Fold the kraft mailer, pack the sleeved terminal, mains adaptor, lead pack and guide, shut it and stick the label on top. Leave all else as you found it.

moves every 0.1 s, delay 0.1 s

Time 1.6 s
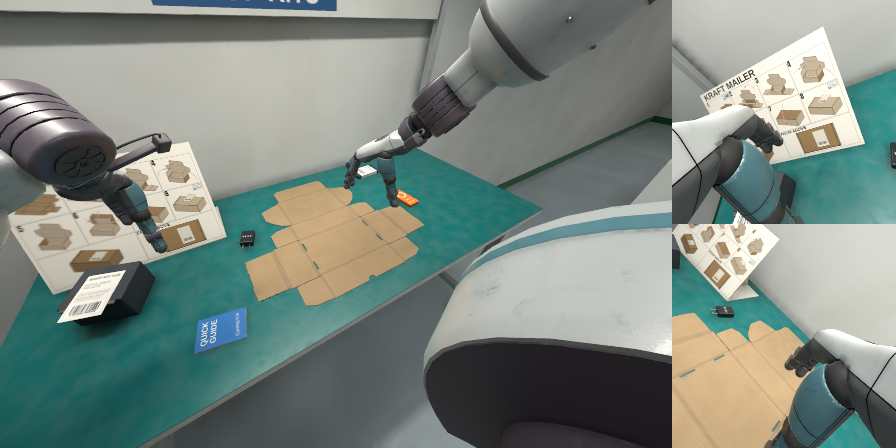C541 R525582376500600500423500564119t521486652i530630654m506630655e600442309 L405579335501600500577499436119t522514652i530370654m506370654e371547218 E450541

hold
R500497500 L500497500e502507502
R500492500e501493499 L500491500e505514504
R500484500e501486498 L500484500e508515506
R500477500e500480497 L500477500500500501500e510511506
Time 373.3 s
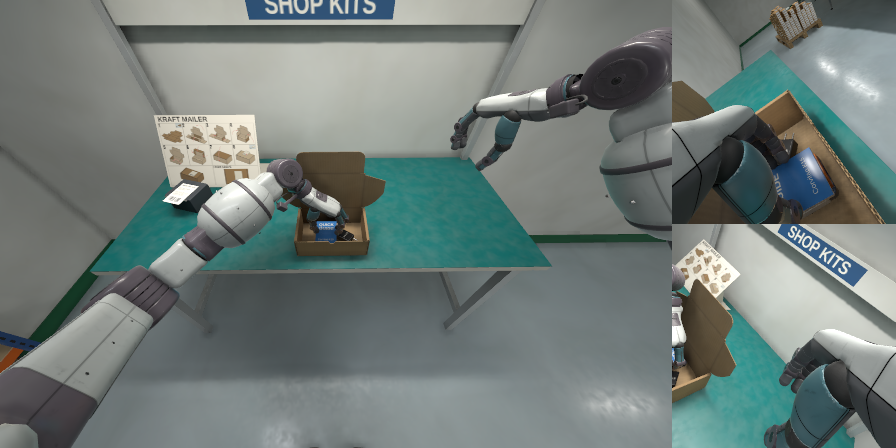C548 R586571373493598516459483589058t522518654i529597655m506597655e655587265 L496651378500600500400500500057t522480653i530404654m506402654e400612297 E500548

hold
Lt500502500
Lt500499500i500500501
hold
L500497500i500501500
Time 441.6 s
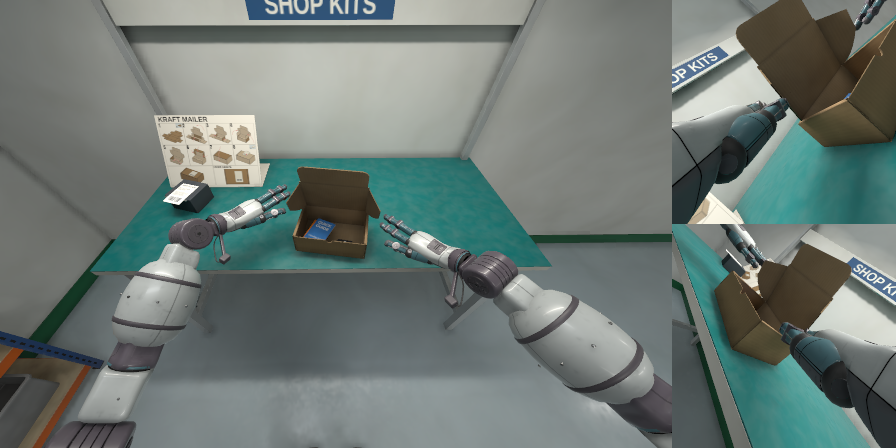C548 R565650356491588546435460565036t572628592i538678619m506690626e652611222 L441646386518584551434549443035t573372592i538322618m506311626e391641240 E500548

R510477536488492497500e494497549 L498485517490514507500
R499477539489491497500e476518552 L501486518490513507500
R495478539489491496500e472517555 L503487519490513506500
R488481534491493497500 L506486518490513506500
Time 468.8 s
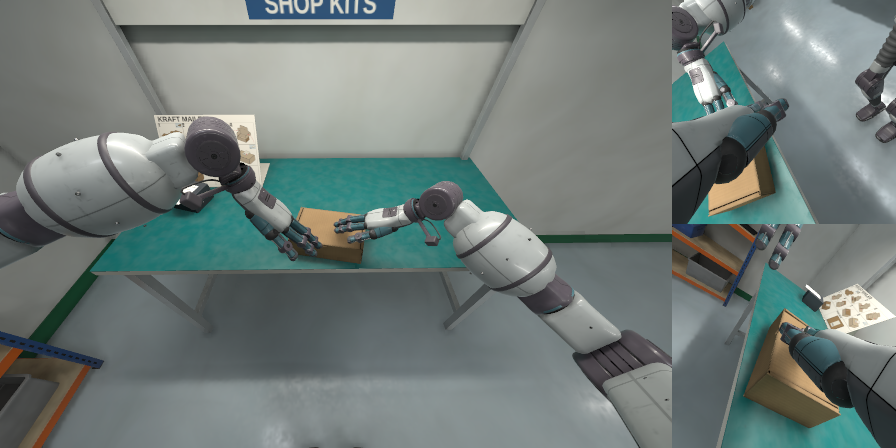C548 R536641360493599511405490531034t573628591i538677620m510686629e634616265 L460610333466594502406466505035t573372592i538323619m506310626e356567285 E500548

R544490523501502506500 L499474500499515501500
R543501522501502508500 L499474500500515500500
R539509520501503508500 L500476499500514500500
R524508511 L500485499499508501500
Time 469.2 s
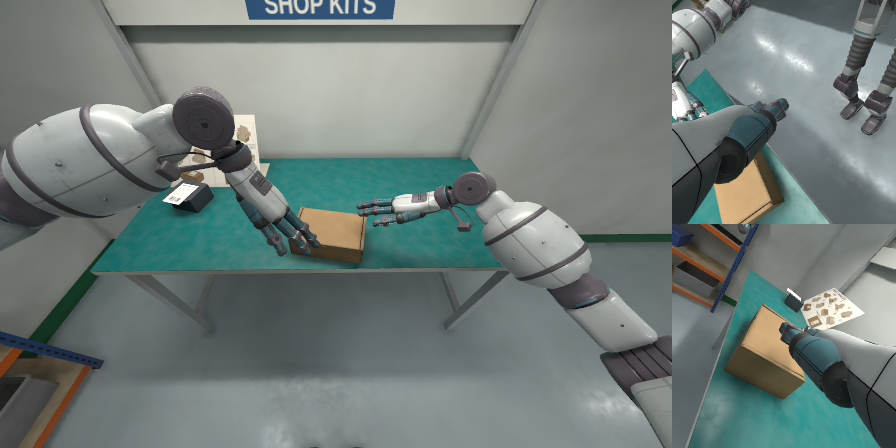C548 R554637369483598513408480533035t573628591i538677620m506689626e640611261 L459599333468594510410466526035t573372592i538323619m506310626e358563289 E500548

R508503504501501501500
L499501501
L499501501500500500500
hold
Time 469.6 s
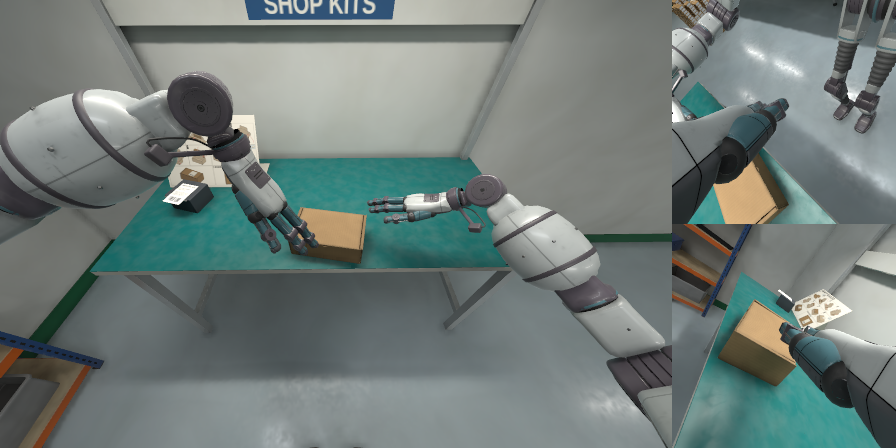C548 R560639372479597514409476534035t573628591i538677620m506689626e641612259 L459595333468594512412466533035t573372592i538323619m506310626e359562291 E500548

hold
hold
hold
R500500500 Lt505503502i499502504m500501501
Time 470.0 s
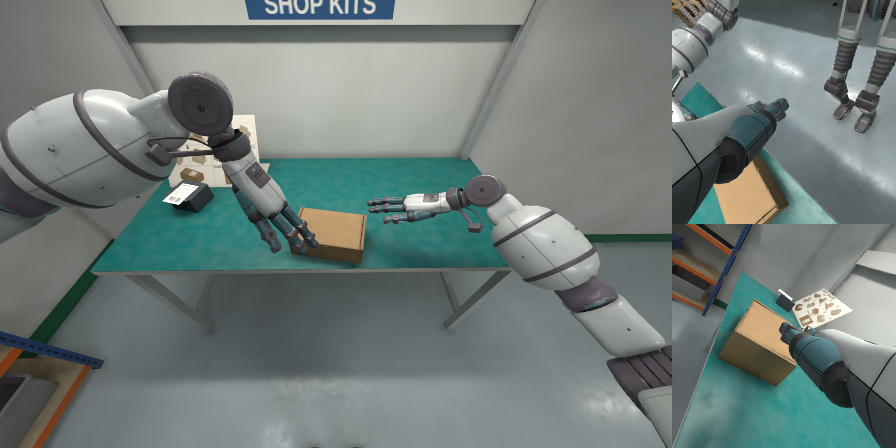C548 R560639372480597514409476534035t573628591i538677620m506689626e641612259 L459595333468594512412466533035t573372592i538323619m506310626e359562291 E500548

Lt524526516i497509511m500509509
Lt525561539i495527524m500528521
Lt495594555i494538528m500541522
Lt442609547i495536522m500542517
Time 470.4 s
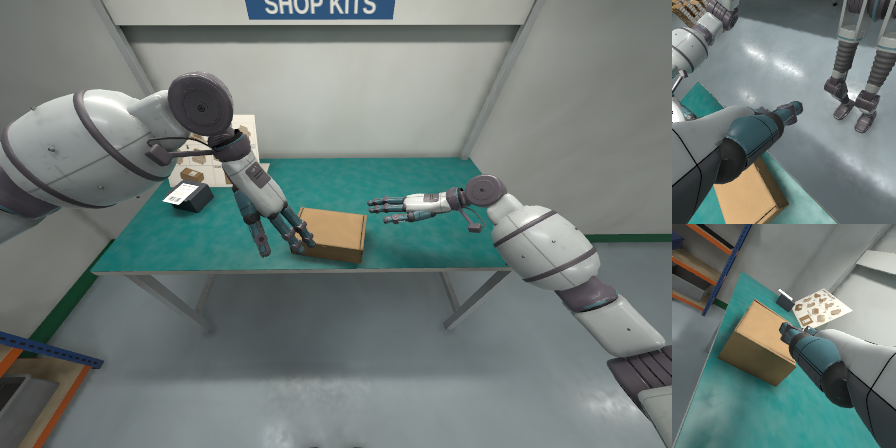C548 R560639372480597514409476534035t573628591i538677620m506689626e641612259 L459595333468594512412466533055t598411618i534340637m506329642e359562291 E500548

Lt427585523m499529509
Lt447546504m500518504
Lt477520496
Lt492503499i500502501m500504500
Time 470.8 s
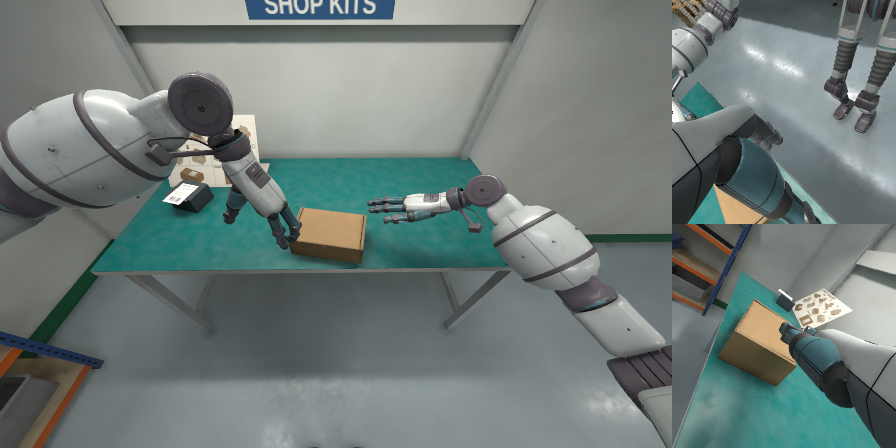C548 R560639372480597514409476534035t573628591i538677620m506689626e641612259 L459595333468594512412466533119t530507654i530369653m506366654e359562291 E500548

L497500501501504502500t496496500i500504501m500505500
L492501504503511505500t498491501i500507501m500507500
L483502509505516507500t499490500i500508500m500510500
L473503515505517508500t500490500i500507499m500510500e495492496
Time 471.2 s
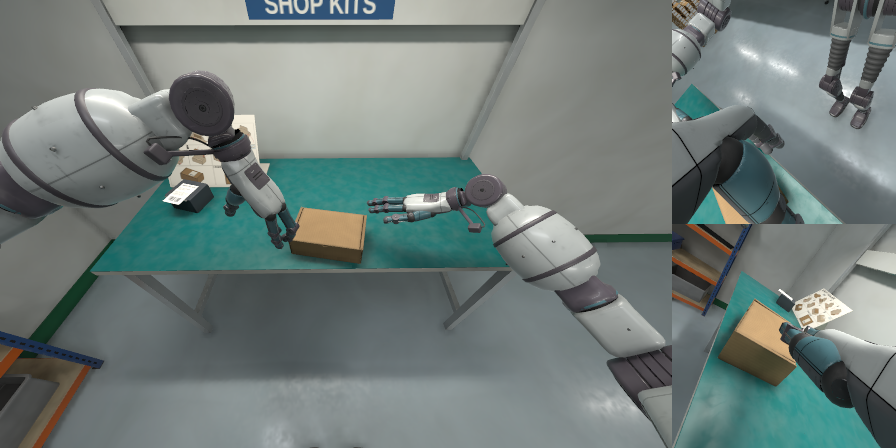C548 R560639372480597514409476534035t573628591i538677620m506689626e641612259 L458595334466593516416463539110t522506654i530377656m506374654e359562292 E500548

L463505521504516507500t500490499m500511500e490491490
L456506525504515507500t500490500i500505499m500511500
L453507527504514506500t500490500i500507500m500511500
L453506527504513506500t500489500i500509500m500511500
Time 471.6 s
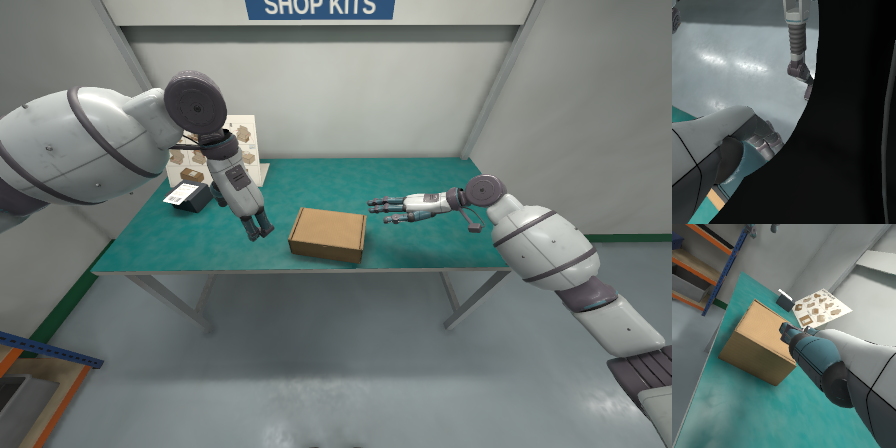C548 R560639372480597514409476534035t573628591i538677620m506689626e641612259 L443597343463588531431452554087t522493653i530385655m506387654e356559288 E500548

L453506527504511506500t500490500i500511500m500511500
L453507528504510506500t500491500i500511500m500511500
L453508528503510505500t500491500i500511500m500511500
L453508528503510505500t500492500i500511500m500511500e490494486
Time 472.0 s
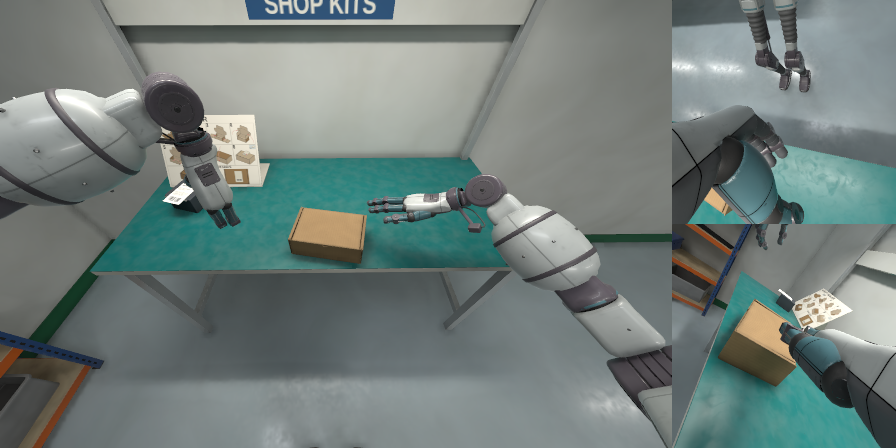C548 R560639372480597514409476534035t573628591i538677620m506689626e641612259 L423599355463583542445444562061t522481653i530398655m506401654e351558281 E500548

L452508528503509505500t500492500i500511500m500511500e491493487
L453508528503509505500t500491500i500511500m500505500
L453509527503510505500i500506500m500505500
L453509527504510504500t500497500i500506500m500504500
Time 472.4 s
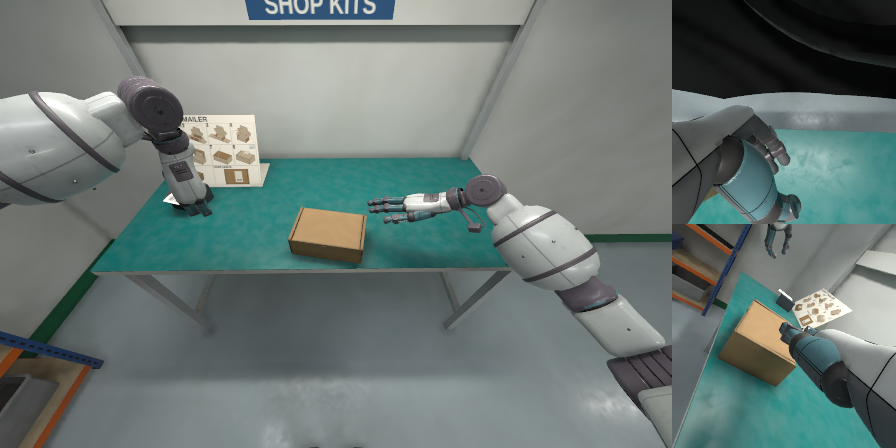C548 R560639372480597514409476534035t573628591i538677620m506689626e641612259 L404603368464579550458439567038t522471653i530412655m506414654e347556276 E500548

L453509528504509504500t500501500i500502500m500501500
L452510528504509505500t500493498i500506498m500502499
L453511528504510505500t500499500i500501500m500501500
L453511528504511506500t500496499i500503499e497498496
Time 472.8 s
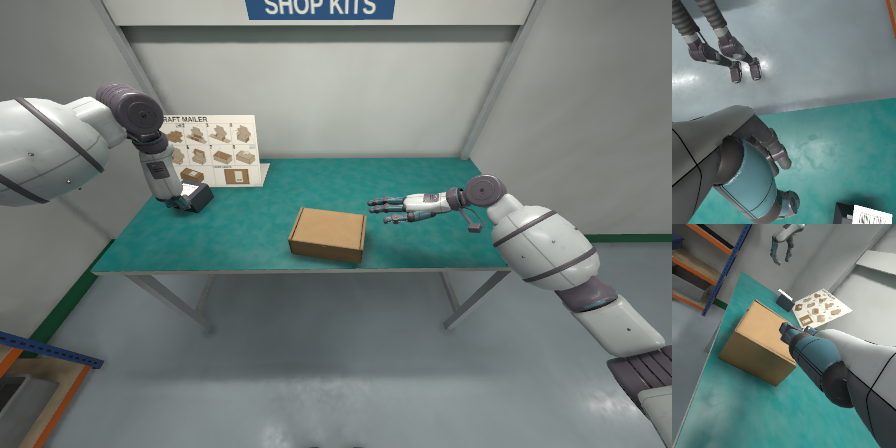C548 R560639372480597514409476534035t573628591i538677620m506689626e641612259 L384607380468575558471434569030t522467653i530418654m506417654e345556273 E500548

L454512527504512506500t501492498i500506499m500503499e498498497
L454513527504513506500t500501500i500499500m499500500e498500496
L456516525505515507500i500497501
L459520523506516507500m500499501
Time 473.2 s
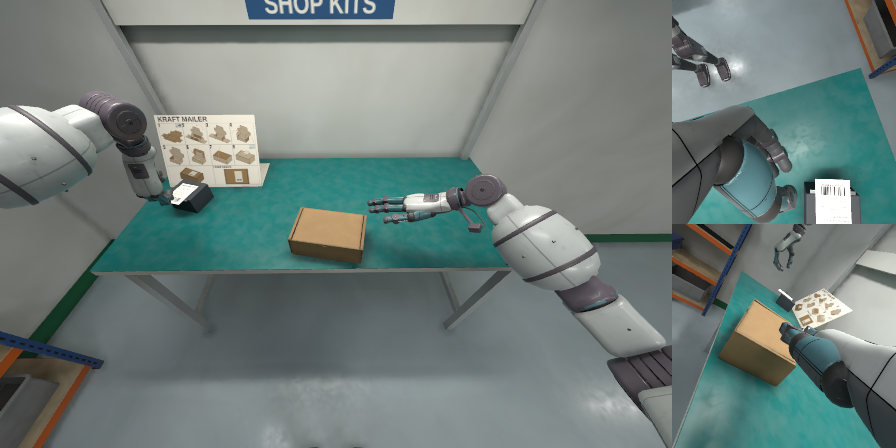C548 R560639372480597515409476534035t573628591i538677620m506689626e641612259 L364612392474570566488429570020t522461652i530422653m506419654e345555271 E500548

L468523518506516508500
L478526512506517508500
L488522505504513506500
L495510502503506503500
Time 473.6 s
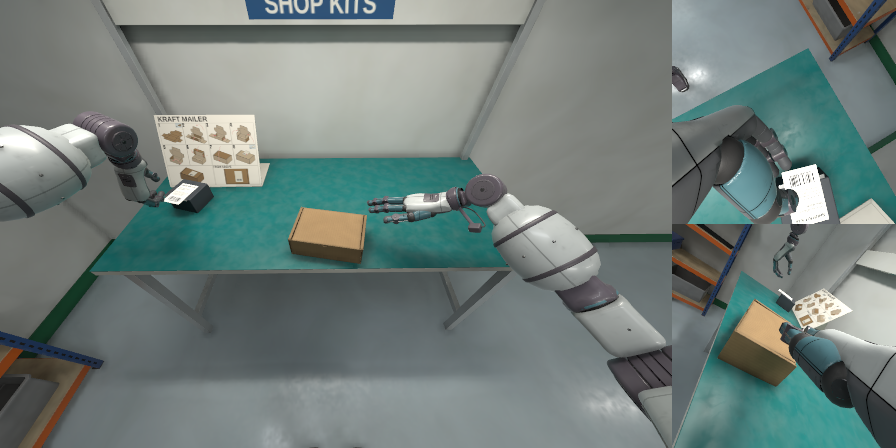C548 R560639372480597514409476534035t573628591i538677620m506689626e641612259 L351621400484563576512425565028t521466653i530418654m506418655e344557268 E500548

hold
hold
L500503500
L492520498
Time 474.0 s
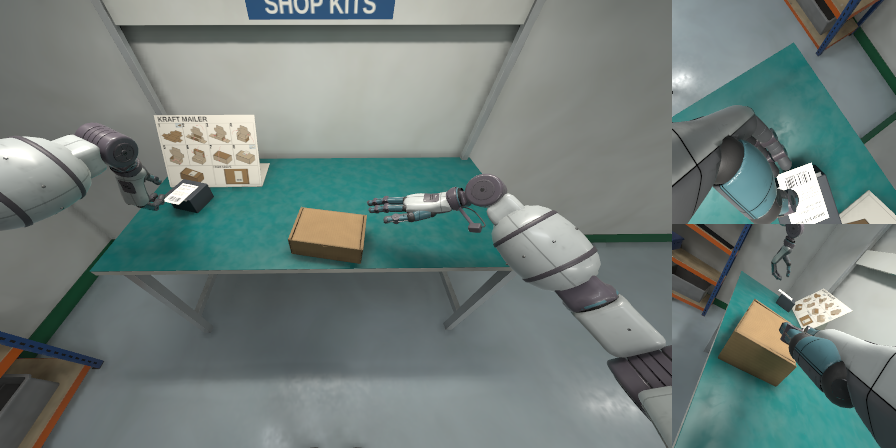C548 R560639372480597514409476534035t573628591i538677620m506689626e641612259 L350623400487560579518423562028t521466653i530418654m506418655e343558267 E500548

L485539497
L486549503
L492545513e510514514
L501529520
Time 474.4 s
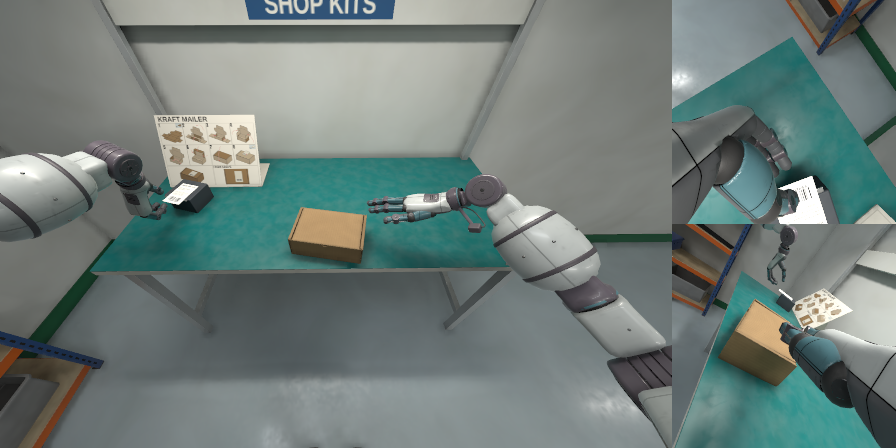C548 R560639372480597514409476534035t573628591i538677620m506689626e641612259 L345636400486560579517423562028t521466653i530418654m506418655e344562267 E500548

L505511522
L507501519
L505499515
L502500508
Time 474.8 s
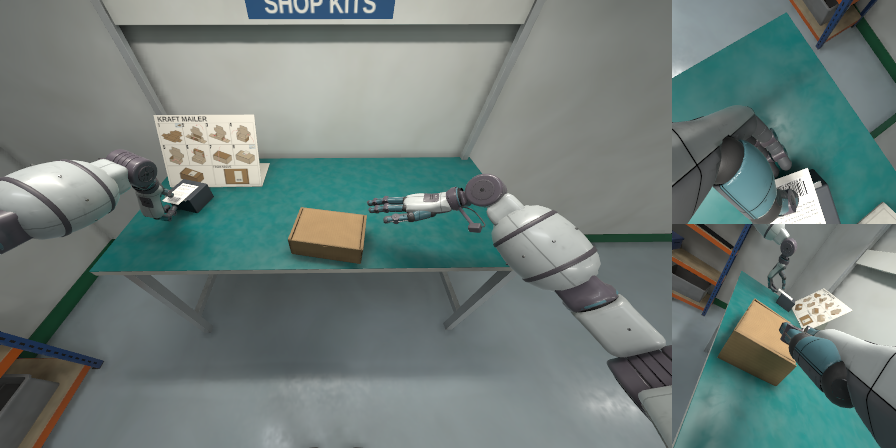C548 R560639372480597514409476534035t573628591i538677620m506689626e641612259 L346644408487560579517423562028t521466653i530418654m506418655e349566275 E500548

hold
hold
hold
L500499499t500499500i500501500m500502500
